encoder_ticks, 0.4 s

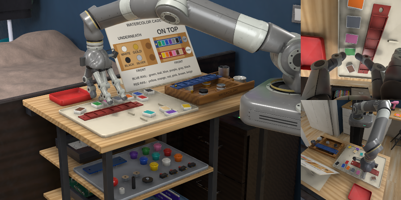R joints -37 63 -53 65 24 87 155, 745 129 55, 0 0 -100, -97 24 0, 26, tips 0 -26 175, 30 124 158, 0 23 178, -30 121 160. Torso joints 703. Camera -444 1458 639, 55 -77 -33, -82 -58 -1
1631,2767,1439,2791,2316,3033,3815,26,0,-26,175,30,124,158,0,23,178,-30,121,160,703

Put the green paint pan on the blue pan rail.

1632,2779,1444,2793,2328,3019,3818,23,0,-25,176,30,122,159,0,23,178,-30,122,159,703
